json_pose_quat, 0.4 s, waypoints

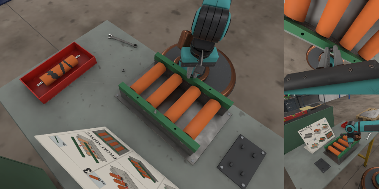R 414 256 101, 0 0 -100, 83 -55 0, 12. Camera 784 497 650, -27 -43 -86, -83 55 -2
{"arm": {"position": [0.414, 0.256, 0.101], "rotation": [0.000, -0.881, -0.472, -0.003], "gripper": 0.012}}

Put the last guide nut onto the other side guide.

{"arm": {"position": [0.416, 0.254, 0.108], "rotation": [0.000, -0.875, -0.484, -0.002], "gripper": 0.024}}
